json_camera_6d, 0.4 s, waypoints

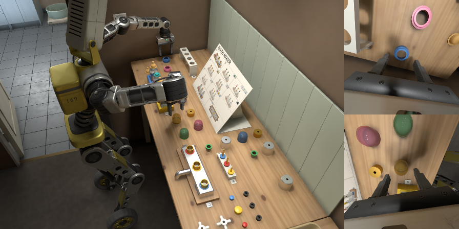R 21 -21 1461, 3 72 69, -82 41 -39, 64. L -42 -417 1889, 2 72 69, -94 25 -22, 66. Base. Camera 1076, -3 -72 -69
{"right": {"position": [0.021, -0.021, 1.461], "rotation": [0.566, 0.558, -0.607, -0.824, 0.409, -0.392], "gripper": 0.064}, "left": {"position": [-0.042, -0.417, 1.889], "rotation": [0.332, 0.649, -0.685, -0.943, 0.246, -0.224], "gripper": 0.066}, "base": [0.000, 0.000, 0.000]}

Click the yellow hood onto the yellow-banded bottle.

{"right": {"position": [0.024, 0.019, 1.500], "rotation": [0.566, 0.558, -0.607, -0.824, 0.409, -0.393], "gripper": 0.064}, "left": {"position": [-0.042, -0.418, 1.889], "rotation": [0.332, 0.649, -0.685, -0.943, 0.246, -0.224], "gripper": 0.066}, "base": [0.000, 0.000, 0.000]}
